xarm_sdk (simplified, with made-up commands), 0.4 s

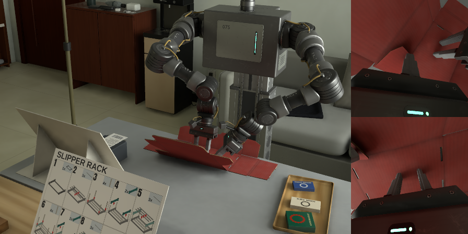R 447 -26 776, 21 0 -98, 0 -100 0, 40. L 518 68 806, 24 -60 -77, -93 -37 0, 0. Base. Camera 2063 701 1684, -82 -43 -39, -47 88 1
right.set_servo_cartesian([447.5, -25.5, 776.4, -180.0, -12.3, -0.2])
right.set_gripper_position(311)
left.set_servo_cartesian([518.0, 68.0, 805.5, -179.8, -40.0, -68.5])
left.set_gripper_position(0)
base.move(0.0, 0.0, 0.0)

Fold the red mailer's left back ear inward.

right.set_servo_cartesian([446.8, -25.7, 765.4, -180.0, -11.9, -0.1])
left.set_servo_cartesian([500.3, 91.7, 860.1, -180.2, -39.9, -68.1])
